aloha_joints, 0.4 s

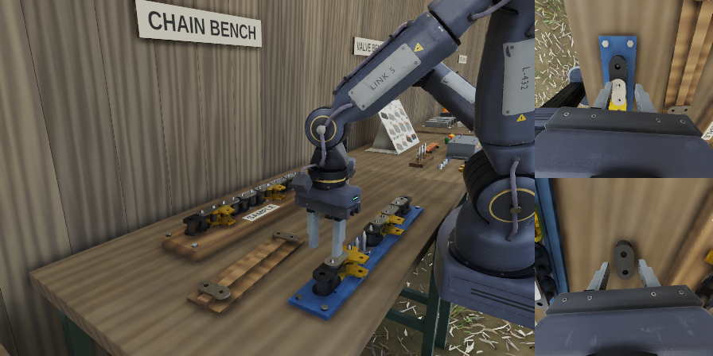R joints -15 55 26 86 -44 63 -45, 468 38 52, 0 0 -100, 97 26 0, 52. L joints 20 4 -7 121 -24 48 72, 310 377 91, 1 0 -100, 100 -9 1, 40. Torso joints 507. Base. Camera 33 902 397, 59 -76 -28, -79 -61 -2
[0.357, 0.064, -0.122, 2.110, -0.411, 0.838, 1.260, 0.37, -0.256, 0.951, 0.456, 1.499, -0.760, 1.103, -0.788, 0.47, 0.507, 0.000, 0.000, 0.000]

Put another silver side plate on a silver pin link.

[0.505, 0.262, -0.037, 1.767, -0.359, 0.956, 0.594, 0.37, -0.252, 1.008, 0.423, 1.514, -0.795, 1.032, -0.766, 0.47, 0.507, 0.000, 0.000, 0.000]
